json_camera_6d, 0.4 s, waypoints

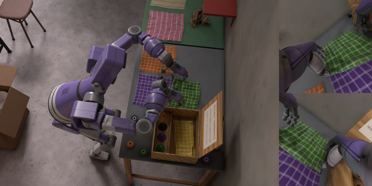R 227 52 1958, 1 49 87, 99 12 -8, 50, tips 15 14 125, 21 79 125, 4 79 125, -12 80 122. L 262 -97 2043, 1 49 87, -98 -16 10, 50, tips 15 -14 125, 21 -79 125, 4 -80 125, -13 -80 121. Base. Camera 2583, -1 -49 -87
{"right": {"position": [0.227, 0.052, 1.958], "rotation": [0.147, -0.863, 0.484, 0.989, 0.124, -0.081], "gripper": 0.050, "thumb": [0.015, 0.014, 0.125], "index": [0.021, 0.079, 0.125], "middle": [0.004, 0.079, 0.125], "ring": [-0.012, 0.080, 0.122]}, "left": {"position": [0.262, -0.097, 2.043], "rotation": [-0.188, 0.856, -0.481, -0.982, -0.159, 0.101], "gripper": 0.050, "thumb": [0.015, -0.014, 0.125], "index": [0.021, -0.079, 0.125], "middle": [0.004, -0.080, 0.125], "ring": [-0.013, -0.080, 0.121]}, "base": [0.000, 0.000, 0.000]}

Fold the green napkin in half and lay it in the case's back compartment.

{"right": {"position": [0.262, 0.050, 1.942], "rotation": [0.155, -0.862, 0.483, 0.988, 0.131, -0.083], "gripper": 0.050, "thumb": [0.015, 0.014, 0.125], "index": [0.021, 0.079, 0.125], "middle": [0.004, 0.079, 0.126], "ring": [-0.012, 0.079, 0.122]}, "left": {"position": [0.300, -0.101, 2.027], "rotation": [-0.188, 0.856, -0.481, -0.982, -0.159, 0.100], "gripper": 0.050, "thumb": [0.015, -0.014, 0.124], "index": [0.020, -0.079, 0.125], "middle": [0.004, -0.079, 0.125], "ring": [-0.012, -0.080, 0.121]}, "base": [0.000, 0.000, 0.000]}
